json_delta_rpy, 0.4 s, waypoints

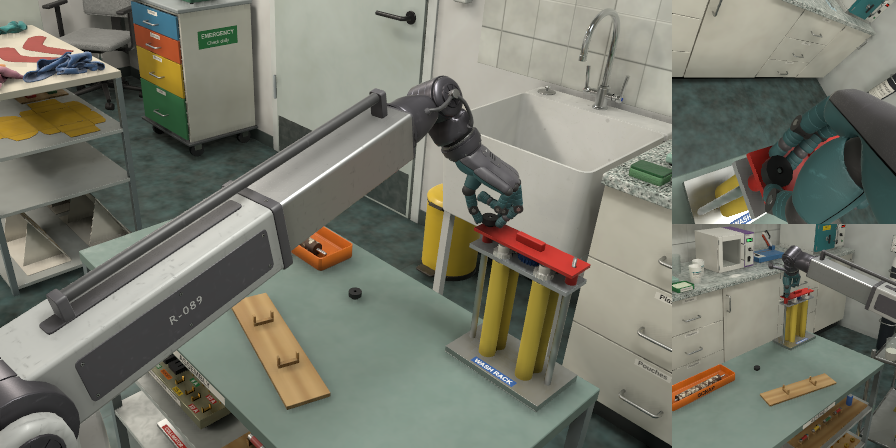R 806 234 272, 1 2 -100, 81 -58 0, 20, tips 13 30 121, 24 66 122, 6 65 122, -8 28 68, -16 30 59. Base. Camera 147 -568 818, 37 79 -49, 91 -41 2

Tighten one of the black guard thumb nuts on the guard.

{"arm": {"position": {"x": 1.4, "y": 0.2, "z": 0.8}, "rotation": {"roll": -0.5, "pitch": 0.1, "yaw": -43.4}, "grip": 0.06, "thumb": {"thumb_x": 3.4, "thumb_y": 11.4, "thumb_z": -3.8}, "index": {"index_x": -1.1, "index_y": -4.8, "index_z": -1.0}, "middle": {"middle_x": -0.1, "middle_y": -4.9, "middle_z": -1.9}, "ring": {"ring_x": 0.1, "ring_y": -0.3, "ring_z": -3.9}, "little": {"little_x": 0.0, "little_y": 0.0, "little_z": -1.7}}, "base": {"forward": 0.0, "left": 0.1, "turn_left": 0.0}}
